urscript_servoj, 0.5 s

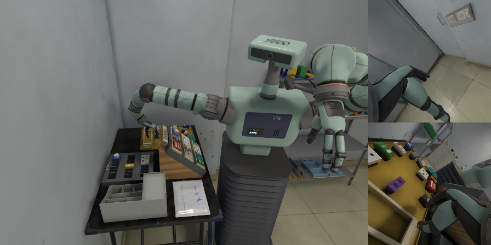R joints -39 101 -81 74 -1 90 -75, -153 -590 71, 13 1 -99, -9 100 0, 36, tips 13 15 104, 18 63 106, 3 62 105. L joints 135 40 -82 74 127 -105 97, 533 -7 503, 0 0 -100, -100 0 0, 81, tips 13 10 103, 18 -89 104, 3 -90 105. Torso joints 221. Base. Camera 956 -258 783, -88 -10 -47, -12 99 1
servoj([-0.6831, 1.7671, -1.4219, 1.2832, -0.0199, 1.5789, -1.3143]) # right
rq_move(143) # right
set_thumb([0.013, 0.015, 0.104]) # right
set_index([0.018, 0.063, 0.106]) # right
set_middle([0.003, 0.062, 0.105]) # right
servoj([2.3616, 0.6930, -1.4398, 1.2915, 2.2205, -1.8305, 1.6930]) # left
rq_move(0) # left
set_thumb([0.013, 0.010, 0.103]) # left
set_index([0.018, -0.089, 0.104]) # left
set_middle([0.003, -0.090, 0.105]) # left
set_torso([0.221])
set_base([0.000, 0.000, 0.0000])

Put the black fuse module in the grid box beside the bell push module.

servoj([-0.7186, 1.7667, -1.4175, 1.5428, 0.1648, 1.3811, -1.4054]) # right
rq_move(153) # right
set_thumb([0.013, 0.017, 0.105]) # right
set_index([0.018, 0.062, 0.106]) # right
set_middle([0.003, 0.062, 0.106]) # right
servoj([2.3628, 0.6902, -1.4404, 1.2896, 2.2207, -1.8312, 1.6943]) # left
set_base([0.000, 0.000, 0.0002])
